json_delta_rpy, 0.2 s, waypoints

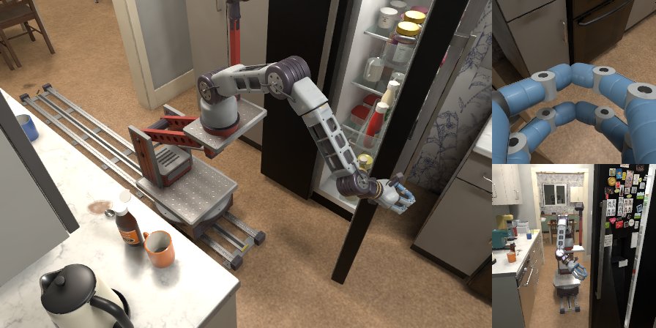R 1082 48 973, 56 66 -50, 76 -65 1, 0, tips 18 -7 142, 18 3 143, -18 6 142, -18 -4 142. Base. Camera 1136 -865 1897, -45 54 -71, 77 64 0

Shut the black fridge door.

{"arm": {"position": {"x": -0.1, "y": -0.1, "z": 0.9}, "rotation": {"roll": -0.3, "pitch": 0.0, "yaw": 0.0}, "grip": 0.03, "thumb": {"thumb_x": 0.0, "thumb_y": -5.0, "thumb_z": 2.0}, "index": {"index_x": 0.0, "index_y": 4.0, "index_z": 2.0}, "middle": {"middle_x": 0.0, "middle_y": 4.0, "middle_z": 2.0}, "ring": {"ring_x": 0.0, "ring_y": -5.0, "ring_z": 2.0}}, "base": {"forward": 9.8, "left": -0.2, "turn_left": 0.0}}
